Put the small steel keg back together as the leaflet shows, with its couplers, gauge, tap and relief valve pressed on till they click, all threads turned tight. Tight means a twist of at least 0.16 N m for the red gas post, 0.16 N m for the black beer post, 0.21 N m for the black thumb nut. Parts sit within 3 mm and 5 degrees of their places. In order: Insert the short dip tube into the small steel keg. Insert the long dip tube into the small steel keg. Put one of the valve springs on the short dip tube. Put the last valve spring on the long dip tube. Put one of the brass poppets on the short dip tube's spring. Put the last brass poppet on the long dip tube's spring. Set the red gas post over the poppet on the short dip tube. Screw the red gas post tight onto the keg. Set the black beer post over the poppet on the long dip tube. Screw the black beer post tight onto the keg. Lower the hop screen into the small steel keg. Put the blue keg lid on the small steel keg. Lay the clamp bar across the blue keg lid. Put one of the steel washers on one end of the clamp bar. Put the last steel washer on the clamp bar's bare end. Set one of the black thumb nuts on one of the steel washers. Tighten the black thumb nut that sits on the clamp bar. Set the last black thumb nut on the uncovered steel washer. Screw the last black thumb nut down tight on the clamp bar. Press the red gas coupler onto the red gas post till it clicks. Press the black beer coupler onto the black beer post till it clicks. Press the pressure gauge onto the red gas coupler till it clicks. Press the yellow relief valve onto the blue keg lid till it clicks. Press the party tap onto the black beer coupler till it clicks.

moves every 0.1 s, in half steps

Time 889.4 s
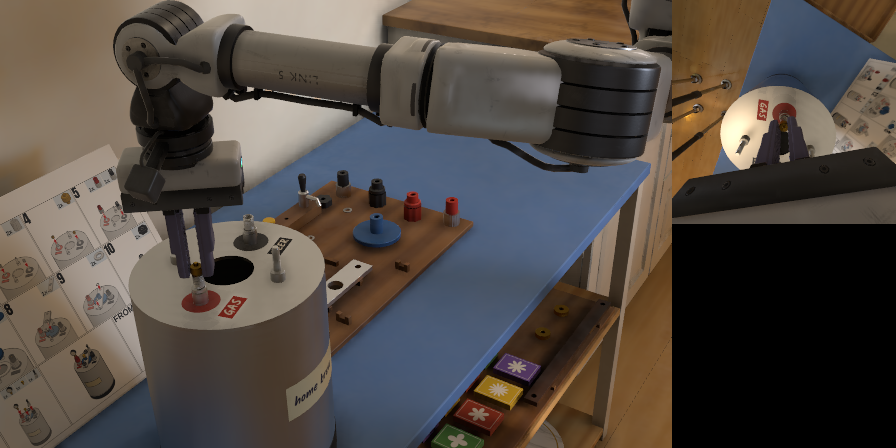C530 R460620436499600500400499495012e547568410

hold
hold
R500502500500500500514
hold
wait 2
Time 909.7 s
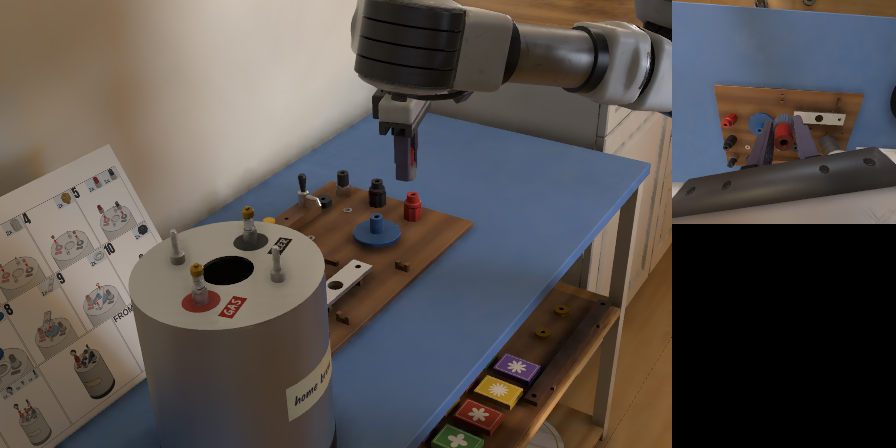C530 R519647537500600501470501405027e515568449

R476466461498460500500e527478461
R476468461500460500500
R477468459500458500500
R478468461500458500500
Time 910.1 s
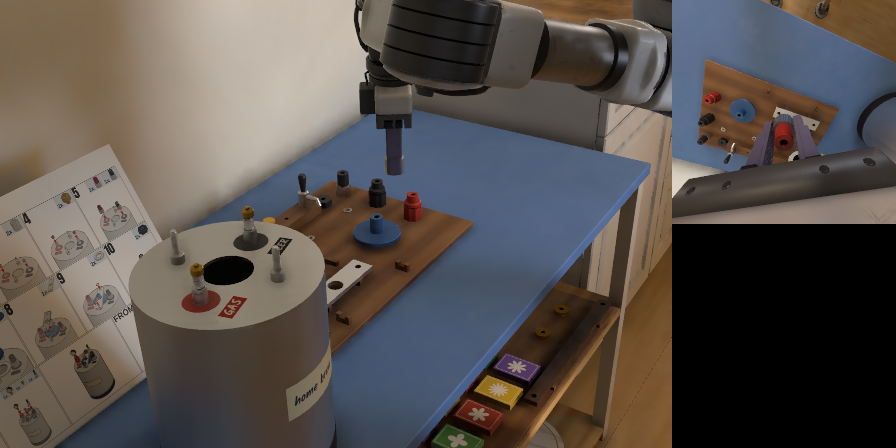C530 R514640528500600501499501400027e521563440

R478468461500460500500e522508462
R476466461500460500500e521518458
R477468459500460500500e526504463
R477468459498460500500e529484471
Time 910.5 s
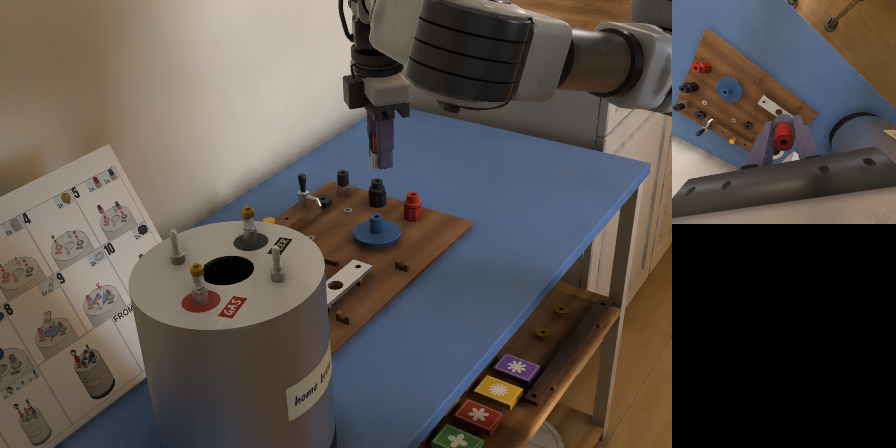C530 R509633520500600501528501404027e526564432

R478468461498460500500e531480473
R478466461500460500500e525500473
R478466461500460500500e522514468
R477468459500460500500e523506472
